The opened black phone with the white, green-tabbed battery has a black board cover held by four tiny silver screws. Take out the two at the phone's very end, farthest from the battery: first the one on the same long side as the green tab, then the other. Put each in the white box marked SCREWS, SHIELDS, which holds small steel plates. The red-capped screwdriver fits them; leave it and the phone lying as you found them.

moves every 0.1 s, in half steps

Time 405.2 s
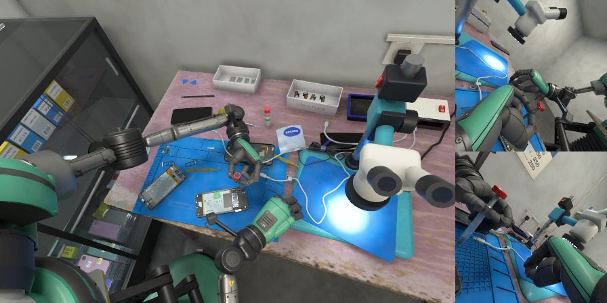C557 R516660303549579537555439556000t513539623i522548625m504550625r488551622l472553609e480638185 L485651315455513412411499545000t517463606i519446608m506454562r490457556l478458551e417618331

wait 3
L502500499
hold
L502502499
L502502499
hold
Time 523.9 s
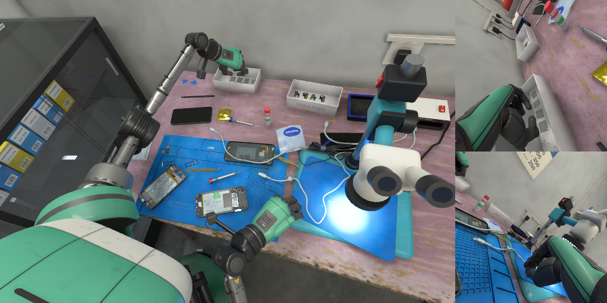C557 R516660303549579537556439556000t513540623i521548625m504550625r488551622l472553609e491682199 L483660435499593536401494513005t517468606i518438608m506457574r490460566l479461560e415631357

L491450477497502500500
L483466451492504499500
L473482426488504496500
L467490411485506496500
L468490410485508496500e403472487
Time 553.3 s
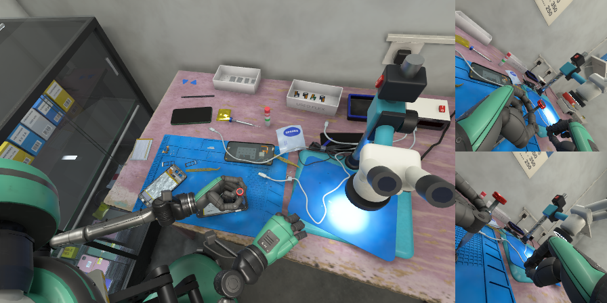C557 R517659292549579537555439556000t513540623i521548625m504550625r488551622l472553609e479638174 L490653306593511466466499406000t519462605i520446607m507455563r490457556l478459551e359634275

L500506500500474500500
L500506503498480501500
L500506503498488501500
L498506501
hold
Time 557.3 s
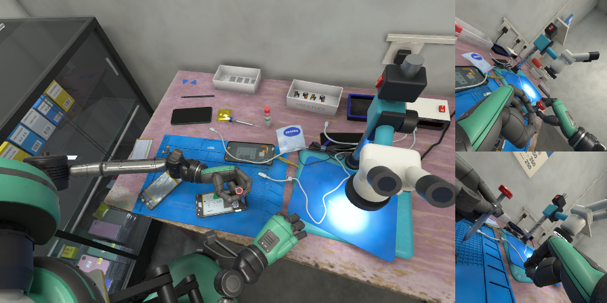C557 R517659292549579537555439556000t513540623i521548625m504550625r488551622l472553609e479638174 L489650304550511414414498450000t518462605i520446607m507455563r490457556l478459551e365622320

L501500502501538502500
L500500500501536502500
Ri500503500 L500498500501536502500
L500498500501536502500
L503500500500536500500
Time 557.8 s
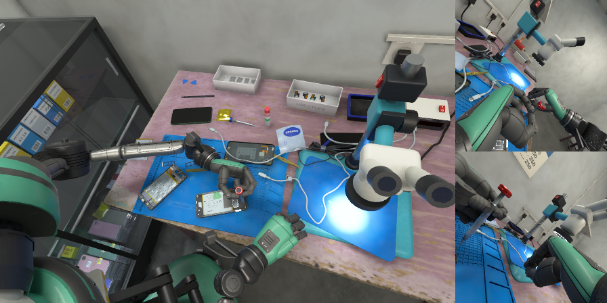C557 R517659292549579537555439556000t513540623i521548625m504550625r488551622l472553609e479638174 L487650304517512402402498482000t518462605i520446607m507455563r490457556l478459551e378621328

L503500500500536500500
L502498499501538502500
L502498499501538502500
L502500499500536500500
L500498500500536500500
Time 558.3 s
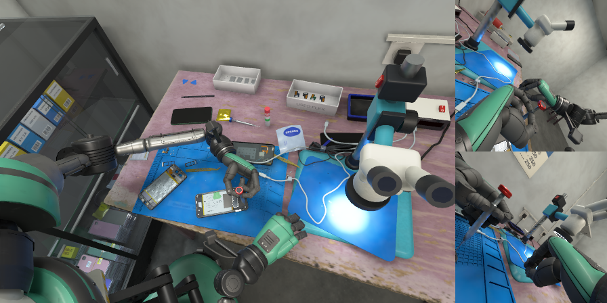C557 R517659292549579537555439556000t513540623i521548625m504550625r488551622l472553609e479638174 L487650304483511402402498517000t518462605i520446607m507455563r490457556l478459551e395623331

L499498498503536500500
L500498497503536500500
L502500499500528500500
L502504499500520500500
L500508500
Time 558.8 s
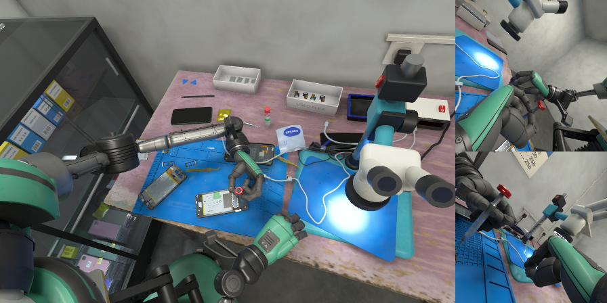C557 R517660292549579537556439556000t513540623i521548625m504550625r488551622l472553609e479638174 L486650304456512411410498544000t518462605i520446607m507455563r490457556l478459551e411621330

L500508500
hold
L499502498
L500502500
hold
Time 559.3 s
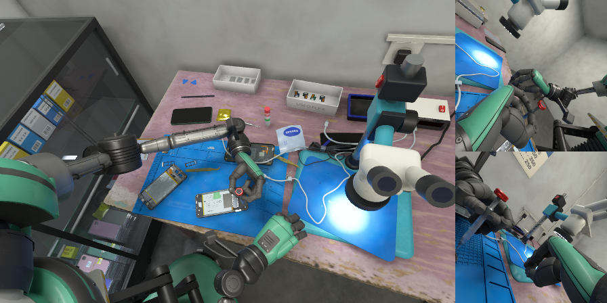C557 R517659292549579537555439556000t513540623i521548625m504550625r488551622l472553609e479638174 L486651304455512411411498545000t518462605i520446607m507455563r490457556l478459551e413622329

hold
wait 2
L500500497
hold
L500502497
L500504497
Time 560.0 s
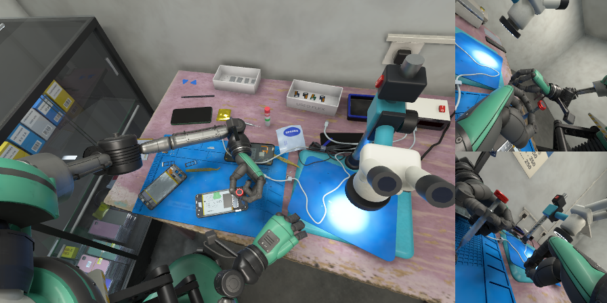C557 R517660292549579537555439556000t513540623i521548625m504550625r488551622l472553609e479638174 L486652304455512411411498545000t518462605i520446607m507455563r490457556l478459551e413622329

hold
L500502500
L500504500t503485493
L500504500
L500506500
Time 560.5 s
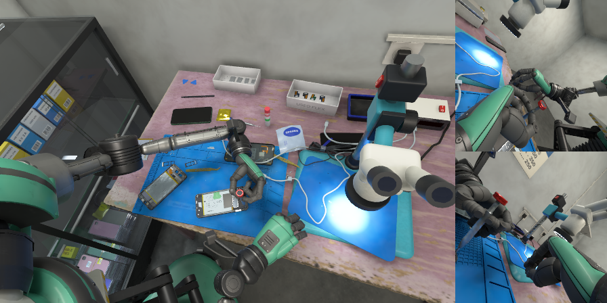C557 R517659292549579537555439556000t513540623i521548625m504550625r488551622l472553609e479638174 L486652303455512411411498545000t519462606i520446607m507455563r490457556l478459551e413622329

L501506502
hold
hold
hold
L498506501500494500500
L498506501500486500500e468502510
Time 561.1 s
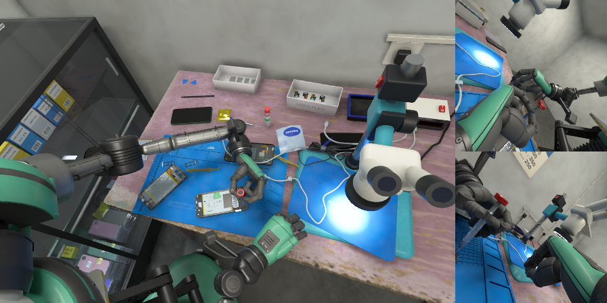C557 R517659292549579537555439556000t513540623i521548625m504550625r488551622l472553609e479638174 L486653304456512411410499545000t519462606i520446607m507455563r490457556l478459551e413622329

L498504501500478503500
L498504501500472503500
L497504502500470500500
L497504502500468500500
L498504501498468501500
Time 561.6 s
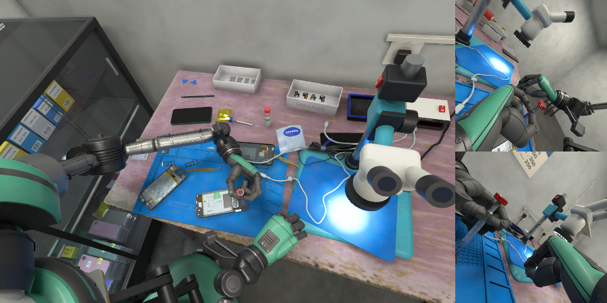C557 R517659292549579537555439556000t513540623i521548625m504550625r488551622l472553609e479638174 L487653304480513403402499520000t519462606i520446607m507455563r490457556l478459551e398623331

L497504500498470501500
L498504501500470500500
L498504501500468500500
L497504500498468501500
L497506500498470501500
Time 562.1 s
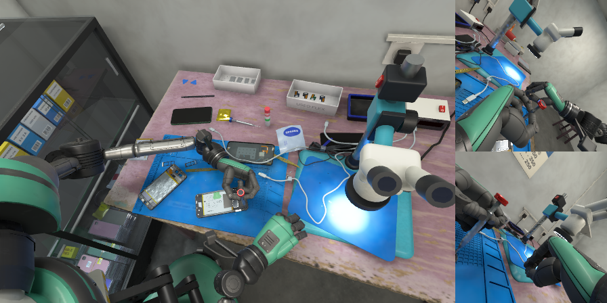C557 R517659292549579537555439556000t513540623i521548625m504550625r488551622l472553609e479638174 L488653304508512401400498492000t519462606i520446607m507455563r490457556l478459551e384623329

L498504501500470500500
L498504501500470500500
L497504500500470500500e457496484
L497504500499470498500
L498504501499470498500
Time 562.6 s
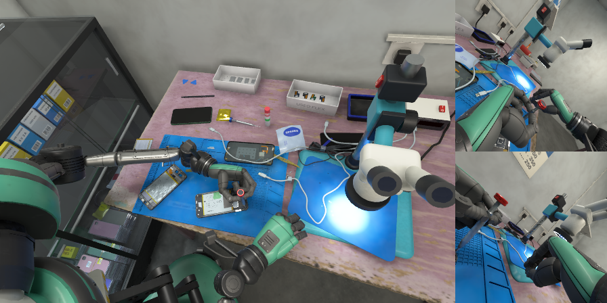C557 R517659292549579537555439556000t513540623i521548625m504550625r488551622l472553609e479638174 L489653304534512407406499465000t519463606i520446607m507455563r490457556l478459551e372623324

L500504500498468501500
L500504500498468501500e465516454
L497504500500470500500
L497504500500470500500t501484491i502515490
L500504500499470498500
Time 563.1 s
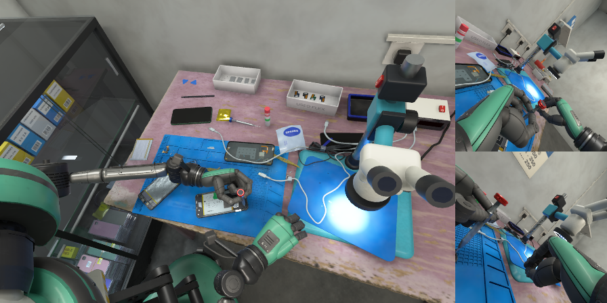C557 R517659292549579537555439556000t513540623i521549625m504550625r488551622l472553609e479638174 L489653304559512420419498441000t519462606i520446607m507455563r490457556l478459551e363625314

L500504500499470498500
Ri500502500 L498504501500468500500
L498504501500468500500
L498504501500470500500
L498504501500470500500
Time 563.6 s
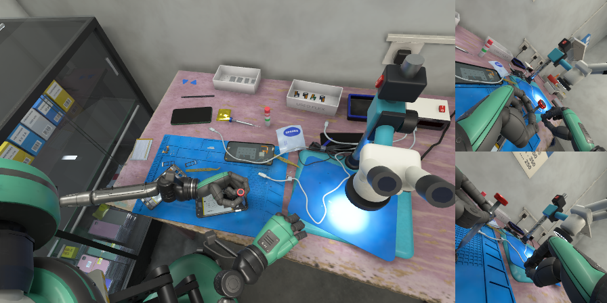C557 R517659292549579537555439556000t513540623i521548625m504550625r488551622l472553609e479638174 L490653305578512439439499421000t519462606i520446607m507455563r490457556l478459551e358630299

L498504501497468500500
L500504500497468500500
Ri501502500 L500504500500470500500
L498504501500470500500
L498504501500470500500
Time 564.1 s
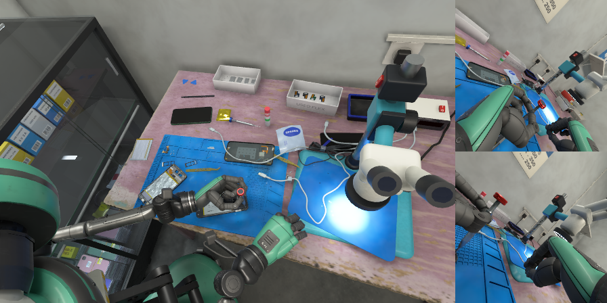C557 R517659292549579537555439556000t513540623i521548625m504550625r488551622l472553609e479638174 L490653306592512463463498407000t519462606i520446607m507455563r490457556l478459551e359634276

L498506501500474500500
L498506501500480500500
L498506501500488500500
hold
hold
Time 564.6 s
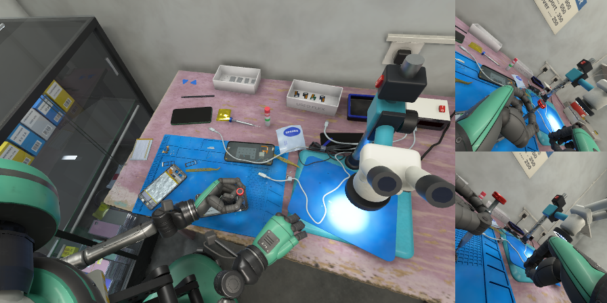C557 R517659292549579537555439556000t513540623i522548625m504550625r488551622l472553609e479638174 L490653306597511477477499403000t519462606i520446607m507455563r490457556l478459551e364634258

L501502502
L500498500
L500494500
L500490500
L501488502500508500500
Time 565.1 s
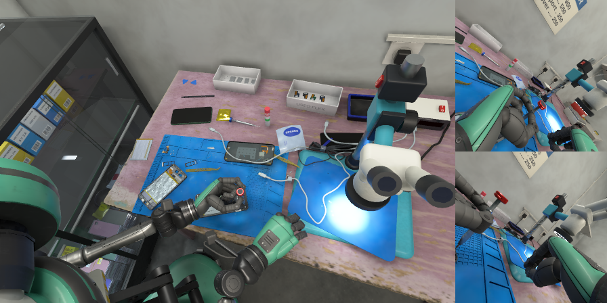C557 R517660292549579537555439556000t513540623i522548625m504550625r488551622l472553609e479638174 L490652306597512477477498403000t518462606i520446607m507455563r490457556l478459551e363634259

L498490501500518500500
L498490501500528500500
L501492502500534500500
L501494502500536500500
L500498500500536500500
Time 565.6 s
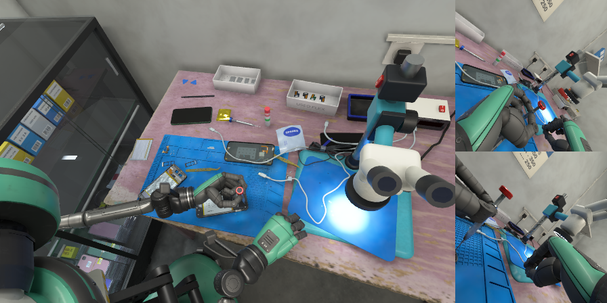C557 R517659292549579537555439556000t513540623i522548625m504550625r488551622l472553609e479638174 L490650306588512453453498412000t518462606i520446607m507455563r490457556l478459551e356631289

L500498500500538500500
Ri500502500 L500498500501538502500e511470595
L501500502501536502500
L501500502500536500500
L501500502500538500500
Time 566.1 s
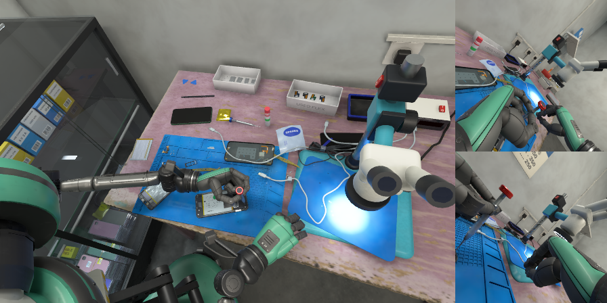C557 R517659292549579537555439556000t513540623i521548625m504550625r488551622l472553609e479638174 L489650305566512426426498433000t518462606i520446607m507455563r490457556l478459551e359625311

L501500502501538502500
L500500500501536502500e534492542
L500500500501536502500
L500500500501536502500
L501500502500536500500
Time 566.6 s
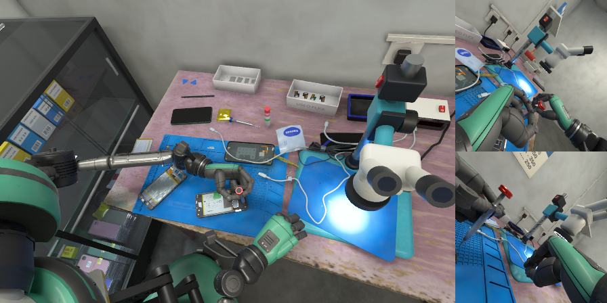C557 R517659292549579537555439556000t513540623i521548625m504550625r488551622l472553609e479638174 L488650304537512408407498463000t518462606i520446607m507455563r490457556l478459551e369622323

L501500502500536500500
L502498499501536502500
L502498499501538502500
L500500500501538502500
L502500499500536500500
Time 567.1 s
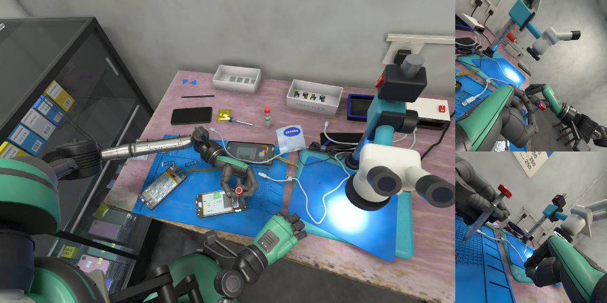C557 R517659292549579537555439556000t513540623i521548625m504550625r488551622l472553609e479638174 L487650304503512401400498497000t518462606i520446607m507455563r490457556l478459551e384623329

L502498499500536500500
L502498499501536502500
L502498499501536502500
Ri500503500 L502500499500536500500t503484490i502514491
L502500499500536500500
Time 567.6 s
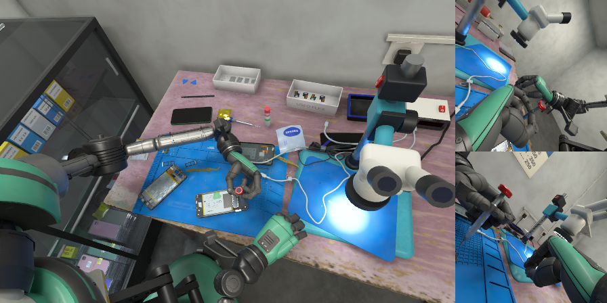C557 R517659292549579537555439556000t513540623i521548625m504550625r488551622l472553609e479638174 L486649304470511405405498530000t518462606i520446607m507455563r490457556l478459551e403623330

L500500500502530499500e557486504
L500502500502520499500
L500506500
L499508498
L499506498
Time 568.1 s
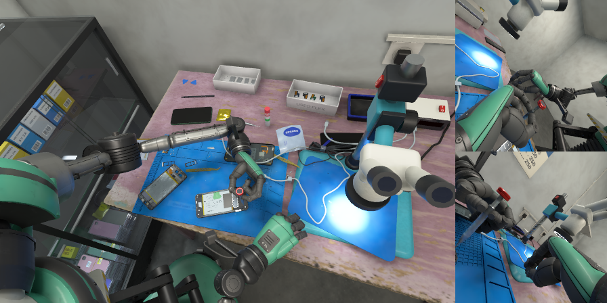C557 R517659292549579537555439556000t513540623i521548625m504550625r488551622l472553609e479638174 L486651304455512411411498545000t519462606i519446607m507455563r490457556l478459551e412622330

L500504500
hold
hold
L500498500500502500500
hold
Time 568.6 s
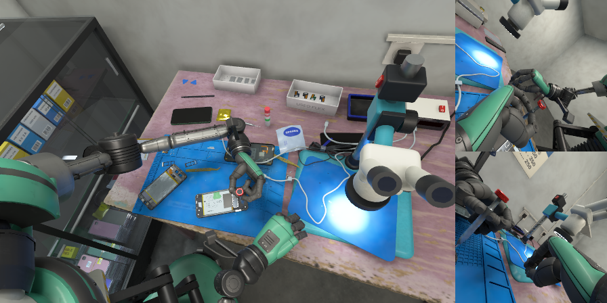C557 R517659292549579537555439556000t513540623i521548625m504550625r488551622l472553609e479638174 L486651304455512412411498545000t519462606i519446607m507455563r490457556l478459551e413622330

hold
L500500497
hold
L503502498
hold
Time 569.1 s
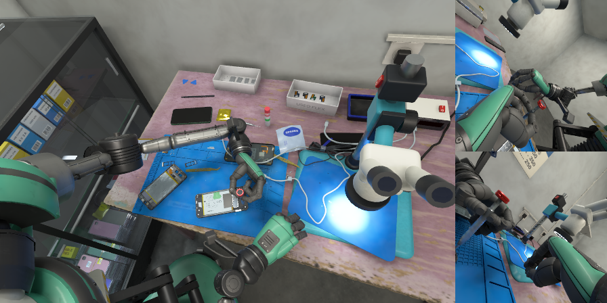C557 R517659292549579537555439556000t513540623i521548625m504550625r488551622l472553609e479638174 L486652304454512412411498546000t519462606i519446607m507455563r490457556l478459551e413622329

L503500498
hold
hold
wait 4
L502500499
hold
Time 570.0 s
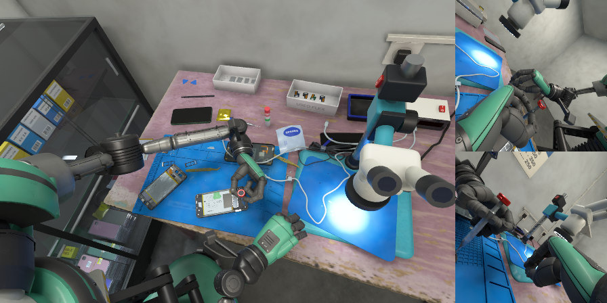C557 R517659292549579537555439556000t513540623i521548625m504550625r488551622l472553609e479638174 L487652303454512412411498546000t519462606i519446607m507455563r490457556l478459551e414622329

L502502499
hold
L500502500
L500502500
L500502500
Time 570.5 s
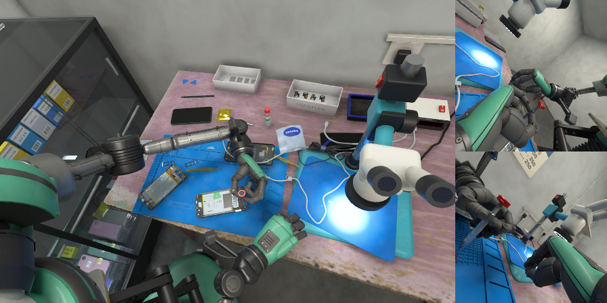C557 R517659292549579537555439556000t513540623i521548625m504550625r488551622l472553609e479638174 L487652303454512412411499546000t519462606i519446607m507455563r490457556l478459551e415622329

L497504500
L496504501
L495506503
hold
L498504501501500502500
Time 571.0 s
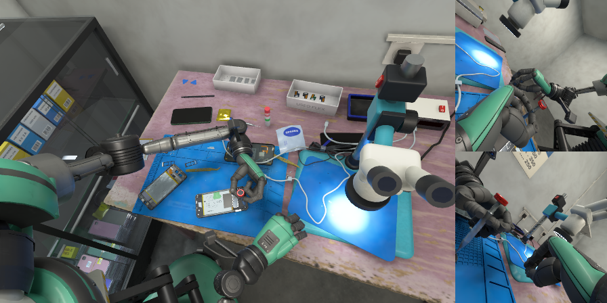C557 R517659292549579537555439556000t513540623i521548625m504550625r488551622l472553609e479638174 L486653304454512412411499546000t519462606i519446607m507455563r490457556l478459551e414622329

hold
hold
L497506500500492500500
L497506500500484500500
L498504501501476502500
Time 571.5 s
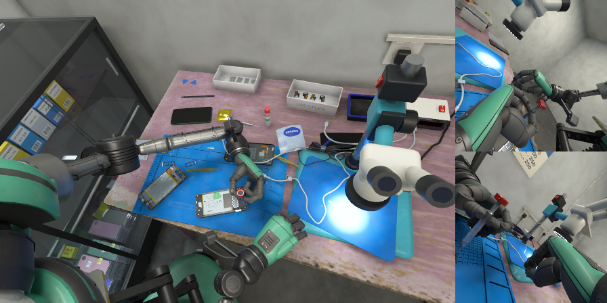C557 R517659292549579537555439556000t513540623i521548625m504550625r488551622l472553609e479638174 L487653303461513409408499539000t519462605i519446607m507455563r490457556l478459551e411623329

L498504501501472502500e442502509
L497504502498470501500
L497506502498470501500
L498506501500468500500
L497504500500468500500
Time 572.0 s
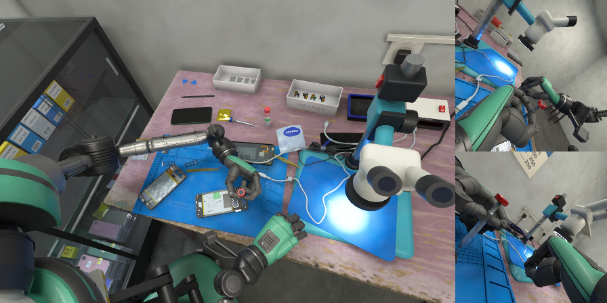C557 R517659292549579537555439556000t513540623i521548625m504550625r488551622l472553609e479638174 L487653304488513402401499512000t519462605i519446607m507455563r490457556l478459551e395623330

L497504500498470501500
L498506501498470501500
L498504501500470500500
Ri501502500 L497504500500470500500t501485491e448494492
L497504500498468501500
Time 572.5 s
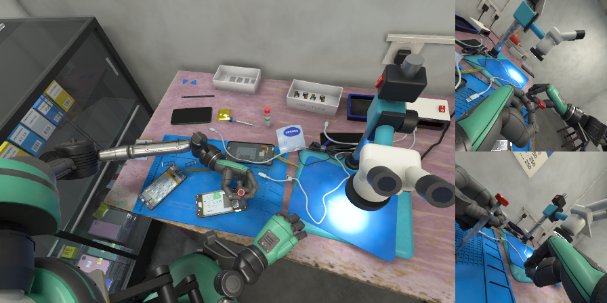C557 R517660292549579537555439556000t513540623i521548625m504550625r488551622l472553609e479638174 L488653304515513402401499484000t519462605i519446607m507455563r490457556l478459551e381623329

L497504500498468501500
L497504500500470500500
L499506498500470500500
L499506498499470498500
L497504500499470498500
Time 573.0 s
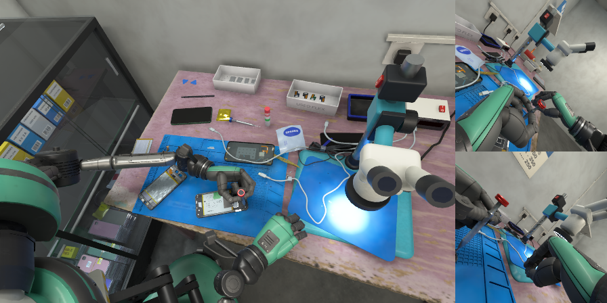C557 R517659292549579537555439556000t513540623i522548625m504550625r488551622l472553609e479638174 L489653304542513410409499458000t519462605i519446607m507455563r490457556l478459551e370623323

L498504501498470501500e463514455
L500504500498468501500
L499504498500468500500
L497504500500470500500
L498504501499470498500
